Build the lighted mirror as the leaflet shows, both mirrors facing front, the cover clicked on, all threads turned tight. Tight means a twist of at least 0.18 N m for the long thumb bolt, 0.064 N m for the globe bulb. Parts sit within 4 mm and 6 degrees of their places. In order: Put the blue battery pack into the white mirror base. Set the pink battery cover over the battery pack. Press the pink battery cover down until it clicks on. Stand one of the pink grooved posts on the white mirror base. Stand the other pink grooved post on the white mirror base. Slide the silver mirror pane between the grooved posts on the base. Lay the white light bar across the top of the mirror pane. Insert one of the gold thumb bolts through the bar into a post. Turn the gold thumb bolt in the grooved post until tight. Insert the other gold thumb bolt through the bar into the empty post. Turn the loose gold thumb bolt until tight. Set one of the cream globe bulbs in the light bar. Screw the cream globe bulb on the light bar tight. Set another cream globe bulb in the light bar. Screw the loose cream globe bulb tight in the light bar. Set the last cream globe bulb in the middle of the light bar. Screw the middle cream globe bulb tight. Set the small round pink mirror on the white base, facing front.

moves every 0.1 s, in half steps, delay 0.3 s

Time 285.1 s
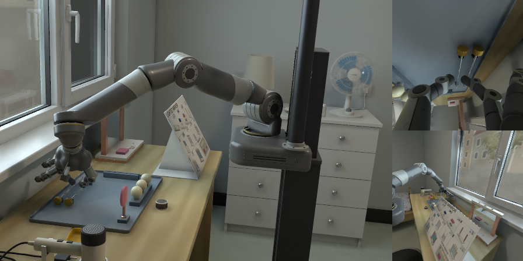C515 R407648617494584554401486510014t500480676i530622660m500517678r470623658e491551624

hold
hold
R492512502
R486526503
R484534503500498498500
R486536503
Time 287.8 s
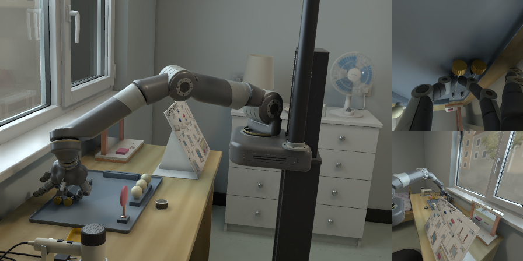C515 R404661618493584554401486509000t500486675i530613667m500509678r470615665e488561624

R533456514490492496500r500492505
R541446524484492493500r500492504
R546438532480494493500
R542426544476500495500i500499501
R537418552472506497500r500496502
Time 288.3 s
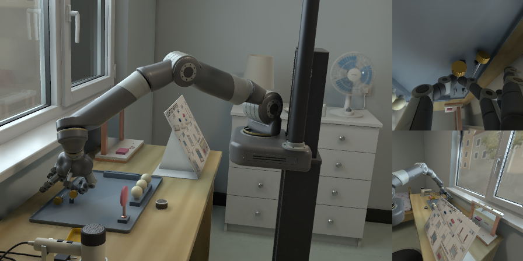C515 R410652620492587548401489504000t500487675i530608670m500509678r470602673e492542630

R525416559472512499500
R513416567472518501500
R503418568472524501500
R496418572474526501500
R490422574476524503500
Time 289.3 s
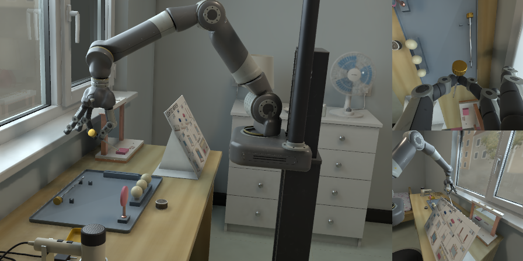C515 R418610652495600503406494534000t500487675i530606672m500509678r470595677e513505669

R480436581479518513500
R480438581481518513500
R482438581481518515500
R482438581481516515500
R482436581481516517500
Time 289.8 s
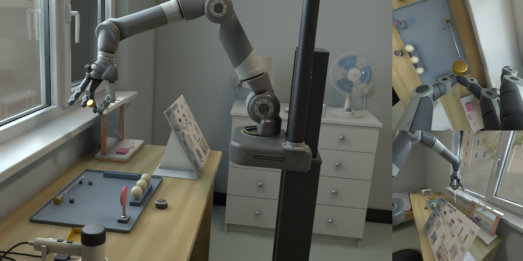C515 R413592674483597485415493553000t500487675i530606672m500509678r470595677e521500680

R482438581479516517500
R486438579479516519500
R488436580479516519500
R492434580479516521500
R494438580479516523500
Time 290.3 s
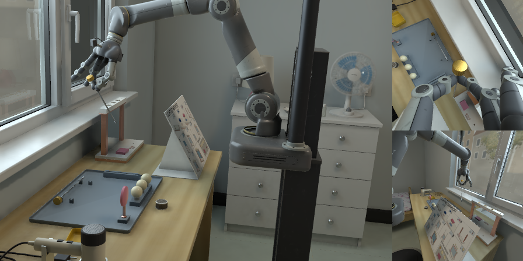C515 R408574696465589472426492567000t500487675i530606672m500509678r470595677e526499689

R500446582477516523500
R504456584477514523500
R508472584479510523500
R510488581481508523500
R511502569485506521500
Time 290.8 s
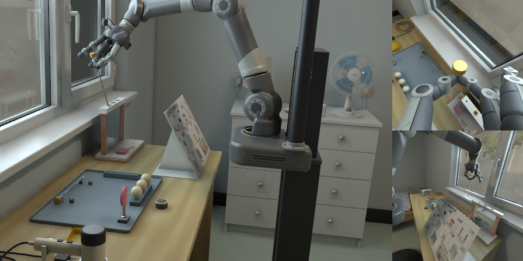C515 R406557718443573462439494579000t500487675i530606672m500509678r470595677e531498698

R509512557487504515500
R506518538492502510500
R505522524496502508500
R503514510
hold
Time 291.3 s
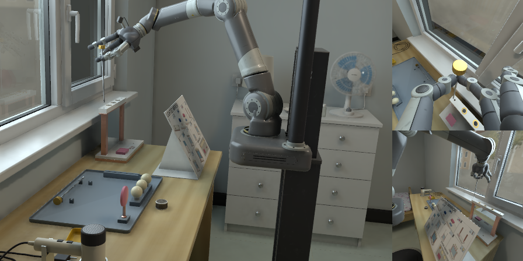C515 R408556738429555456444495583000t500487675i530606672m500509678r470595677e532501707

hold
hold
hold
hold
hold
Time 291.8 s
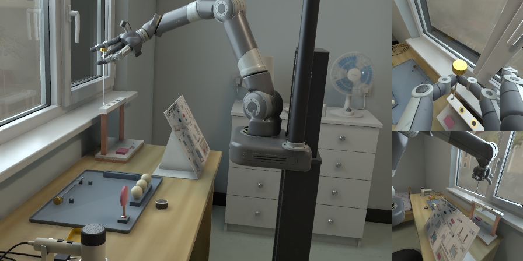C515 R408558740428552455445495583000t500487675i530606672m500509678r470595677e532501708

hold
hold
R502502498
R502504496
R504506494
R504508494
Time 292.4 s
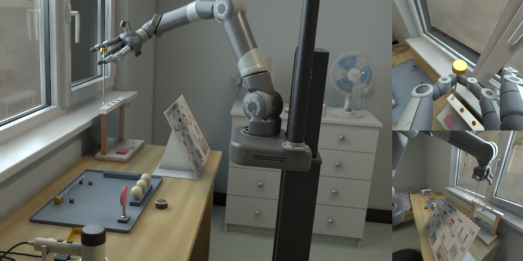C515 R408558740428553455445495583000t500487675i530606672m500509678r470595677e532501707

R502508496
R502510498
R502512498
R500510500
R500510500
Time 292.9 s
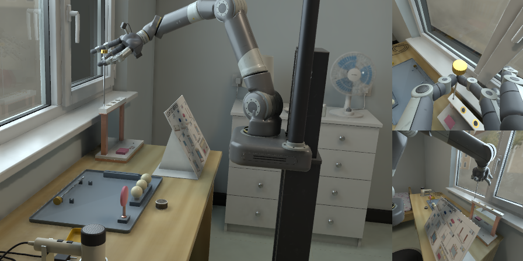C515 R409560738427553455445495583000t500487675i530606672m500509678r470595677e532501707

R500510500
R500510500
R500508500
R500508500
R502510500
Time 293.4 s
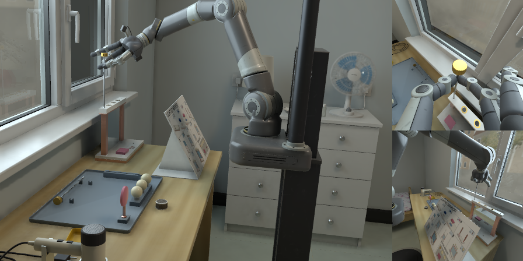C515 R409564738428553455445495583000t500487675i530606672m500509678r470595677e532501707

R502510500
R500510500
R500508500
hold
hold
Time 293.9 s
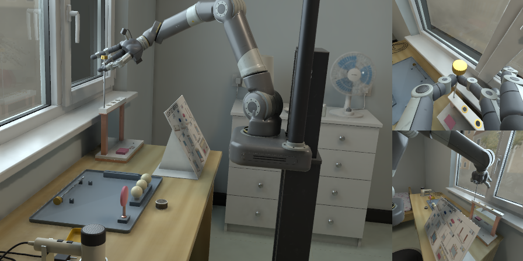C515 R409566738428553455445495583000t500487675i530606672m500509678r470595677e531502708

hold
R500512500
R500526500
R500538500
R500546500e495508518
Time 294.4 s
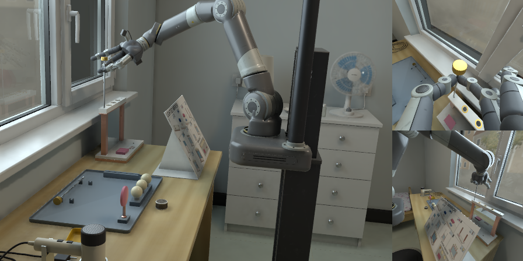C515 R409568738428553455445495583000t500487675i530606672m500509678r470595677e531502708

R500554500
R502560502
R500568498
R500568498
R502562500
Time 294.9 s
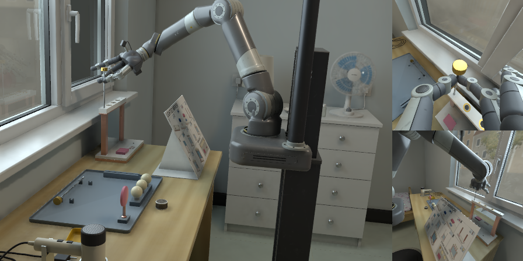C515 R409582739428553455445495583000t500487675i530606672m500509678r470595677e529504713

R502552502
R502546500
R500538500
R500528500
R500518500
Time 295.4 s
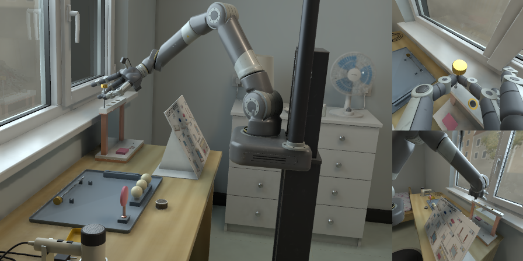C515 R409598738428552455445495583000t500487675i530606672m500509678r470595677e525509718

R500510498
hold
hold
hold
Rt500507497m500490495
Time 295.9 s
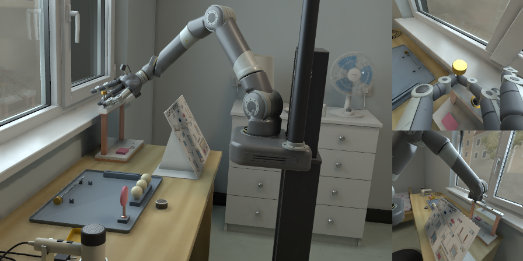C515 R409603738428553455445495583000t500487675i530606672m500509678r470595677e523511719

Rt500501500i500501500m500499500
Rt500498500m500501500
Rt500497500m500502500
Rt500496499i500500501m500503499
Rt500492500i500505497m500509500r500509496
Rt500485500i500511492m500516500r500517491
Rt500483500i500508494m500516500r500517490
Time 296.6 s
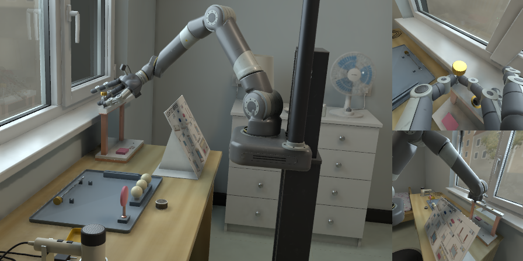C515 R409603738428553455445495583006t500483676i530606671m500513678r470595677e524511719

Rt500485500i500512490m500513500r500513491
Rt500494500i500511491m500504500r500511492
R498498498502500492500t500501500i500511491r500512491
R498496498509500484500t500504500m500498500
R496494498515498479500
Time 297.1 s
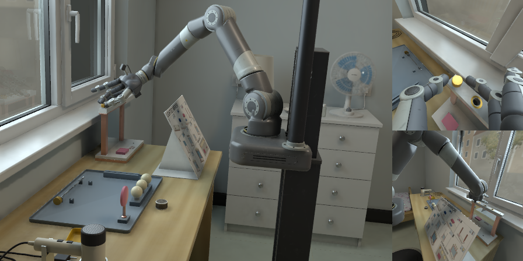C515 R409603738428553455445495583042t500465676i530615665m500531678r470616665e524511719

R496494498517498471500i500505496r500503497
R496494496522500465500
R494494494526500461500r500503497
R492494494528500457500i500501499r500504496
R490496496530500453500
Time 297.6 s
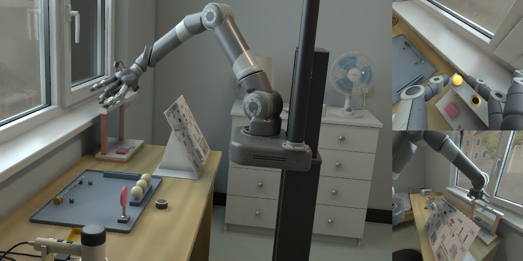C515 R409602738443573463443497582036t500469676i530624658m500529678r470622660e520508710

R492500496528500453500
R492504496526500457500r500503497
R494506496524500463500
R494506496522500467500
R494504496517500473500
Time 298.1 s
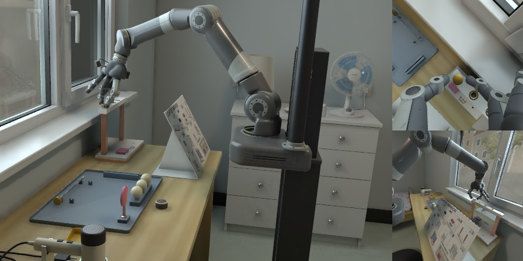C515 R408602737478596485443500582036t500469676i530625657m500529678r470622660e506513699

R496506496513500479500
R500504498509500486500r500503497
hold
hold
Rr500503497
